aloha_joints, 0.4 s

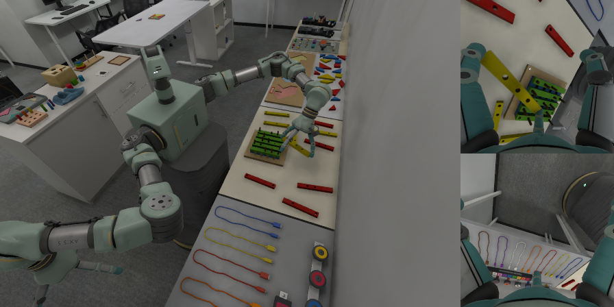R joints 106 24 66 111 25 126 -94, 165 -587 197, 0 0 -100, 0 100 0, 142, tips 0 -108 127, 96 55 129, -96 55 129. L joints 107 45 -106 88 -77 92 -100, 506 185 131, -16 -47 -87, -29 -82 49, 142, tips 0 80 146, 81 -41 141, -80 -40 142. Torso joints 248. Base. Camera 621 -488 838, -36 55 -75, 87 49 -5
[1.868, 0.785, -1.846, 1.528, -1.347, 1.600, -1.752, 1.00, 0.000, 0.080, 0.146, 0.081, -0.041, 0.141, -0.080, -0.040, 0.142, 1.842, 0.417, 1.147, 1.932, 0.444, 2.204, -1.644, 1.00, 0.000, -0.108, 0.127, 0.096, 0.055, 0.129, -0.096, 0.055, 0.129, 0.248, 0.000, 0.000, 0.000]

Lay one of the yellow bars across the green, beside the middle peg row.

[1.903, 0.834, -1.870, 1.678, -1.379, 1.741, -2.034, 1.00, 0.000, 0.080, 0.146, 0.067, -0.039, 0.147, -0.066, -0.038, 0.147, 1.841, 0.417, 1.148, 1.932, 0.445, 2.204, -1.644, 1.00, 0.000, -0.109, 0.127, 0.096, 0.055, 0.128, -0.096, 0.055, 0.128, 0.248, 0.000, 0.000, 0.000]
